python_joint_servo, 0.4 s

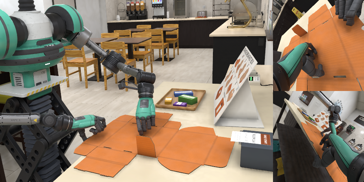R joints -2 51 -48 120 14 -10 16, 318 -31 0, 30 40 -87, 54 68 50, 27, tips 16 18 107, 16 76 108, 6 44 75, -10 41 66, -21 39 60. L joints 40 29 -53 85 64 -64 -37, 472 62 -1, -1 10 -100, -30 95 10, 27, tips 16 -18 106, 17 -75 106, 6 -44 75, -10 -40 66, -22 -39 60. Torso joints 355. Base. Camera 943 -921 495, -43 86 -28, 90 43 -5
right.servo_j([-0.043, 0.897, -0.840, 2.092, 0.242, -0.169, 0.285])
right.gripper.move(0.027)
right.move_thumb(0.016, 0.018, 0.107)
right.move_index(0.016, 0.076, 0.108)
right.move_middle(0.006, 0.044, 0.075)
right.move_ring(-0.010, 0.041, 0.066)
right.move_little(-0.021, 0.039, 0.060)
left.servo_j([0.695, 0.510, -0.918, 1.486, 1.110, -1.117, -0.637])
left.gripper.move(0.027)
left.move_thumb(0.016, -0.018, 0.106)
left.move_index(0.017, -0.075, 0.106)
left.move_middle(0.006, -0.044, 0.075)
left.move_ring(-0.010, -0.040, 0.066)
left.move_little(-0.022, -0.039, 0.060)
torso.move(0.355)
base.move(0.000, 0.000, 0.000)

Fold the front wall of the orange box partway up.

right.servo_j([0.209, 0.957, -0.934, 2.162, 0.421, -0.358, 0.302])
right.move_thumb(0.016, 0.018, 0.106)
right.move_little(-0.020, 0.039, 0.060)
left.servo_j([0.700, 0.488, -0.940, 1.443, 1.089, -1.123, -0.636])
left.gripper.move(0.035)
left.move_thumb(0.017, -0.017, 0.106)
left.move_index(0.014, -0.091, 0.112)
left.move_ring(-0.010, -0.039, 0.066)
left.move_little(-0.021, -0.040, 0.060)
